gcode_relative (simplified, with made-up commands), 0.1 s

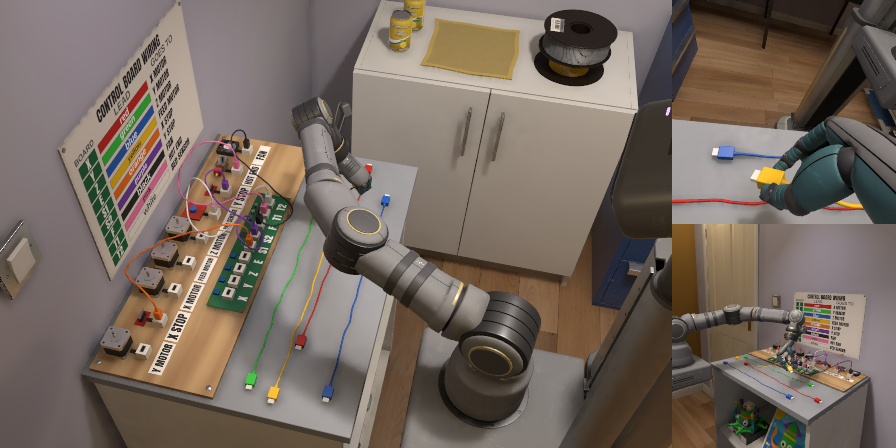R 367 -400 958, 6 -44 -89, -83 48 -29, 6, tips 13 27 105, 13 52 105, 6 38 56. Base. Camera 161 612 1960, 16 -66 -74, -97 -24 0

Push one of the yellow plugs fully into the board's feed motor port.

G91 G1 X-2.9 Y4.5 Z5.7 A2.3 B-2.2 C-2.4 S0.0
